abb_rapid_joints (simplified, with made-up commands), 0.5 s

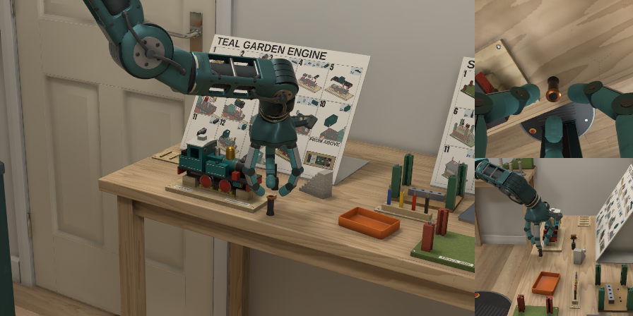R joints 23 22 59 40 -69 100, 511 -115 861, 0 0 -100, -70 -71 0, 33, tips 0 -25 152, 21 12 152, -22 13 152. Torso joints 837. Base. Camera -600 -1058 1433, 69 64 -33, 69 -73 2
MoveAbsJ [23.4,22.2,58.5,39.8,-69.0,100.3], v10, fine, tool0;
g_MoveTo 33.3;
Set_thumb [0.0,-25.0,152.4];
Set_index [21.5,12.4,152.3];
Set_middle [-21.7,12.5,152.2];
Set_torso [836.5];
Set_base [0.0,0.0,0.0];

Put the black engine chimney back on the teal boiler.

MoveAbsJ [23.2,24.5,48.6,41.9,-63.1,95.0], v80, fine, tool0;
g_MoveTo 33.9;
Set_thumb [0.0,-24.4,151.6];
Set_index [21.1,12.6,152.0];
Set_middle [-21.2,12.0,151.7];
Set_base [0.2,0.0,0.0];
